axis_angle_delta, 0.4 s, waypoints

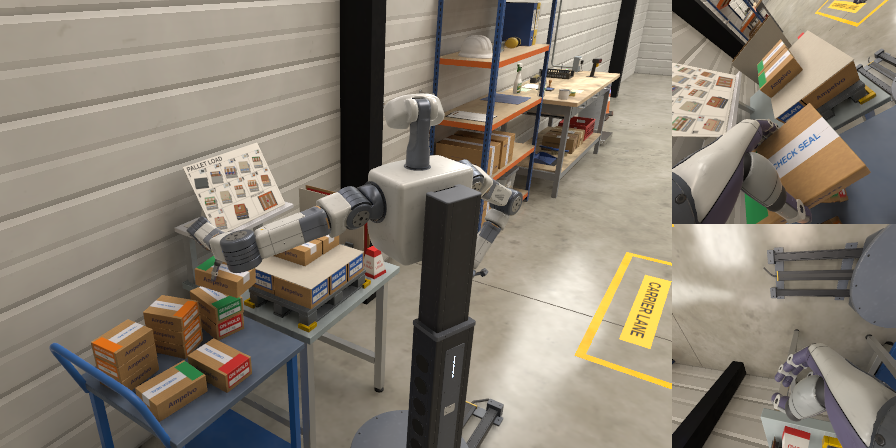R 270 -370 51, 94 -29 -17, -17 5 -99, 15, tips 15 32 124, 24 62 125, 7 62 125, -10 40 66, -21 39 60. L 480 480 267, 9 7 -99, -51 86 2, 96, tips 17 15 122, 21 -111 120, 4 -109 125, -13 -109 121, -28 -103 103. Base. Camera -1149 1051 1202, 77 -49 -41, -54 -84 -1

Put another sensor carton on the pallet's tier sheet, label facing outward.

right position: 0.0 -0.1 0.0; rotation: 0.53 -0.75 0.40 0.1; gripper: 1.5; thumb: 0.0 0.0 0.1; index: 0.0 0.0 0.0; middle: 0.0 0.0 0.0; ring: 0.0 0.0 0.0; little: 0.0 0.0 0.0
left position: 4.5 -11.5 1.5; rotation: 0.05 -0.04 -1.00 4.8; gripper: 9.5; thumb: -0.6 -1.8 0.2; index: -0.1 1.5 0.4; middle: 0.1 1.9 0.2; ring: 0.1 1.6 0.4; little: 0.0 -0.2 0.0
base: 0.0 0.0 0.0
